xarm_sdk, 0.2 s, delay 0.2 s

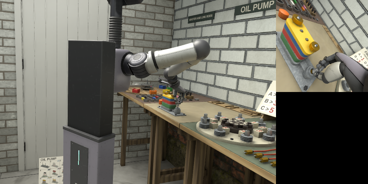R 429 -187 926, 0 0 -100, 95 -32 0, 9, tips 13 27 104, 20 48 105, 6 48 105, -8 36 47. Base. Camera -843 -846 1203, 79 60 -16, 61 -79 6
arm.set_servo_cartesian([428.5, -186.9, 926.1, 179.9, -0.1, 71.1])
arm.set_gripper_position(95)
arm.move_thumb(13.0, 26.7, 104.0)
arm.move_index(20.1, 48.5, 105.4)
arm.move_middle(5.8, 48.2, 104.9)
arm.move_ring(-8.5, 36.2, 47.2)
base.move(0.0, 0.0, 0.0)

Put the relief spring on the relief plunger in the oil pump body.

arm.set_servo_cartesian([429.5, -187.2, 923.6, 179.3, -0.9, 71.7])
arm.set_gripper_position(0)
arm.move_thumb(13.0, 33.9, 101.7)
arm.move_index(19.2, 44.4, 103.9)
arm.move_middle(5.0, 44.5, 103.5)
arm.move_ring(-8.4, 35.8, 47.5)
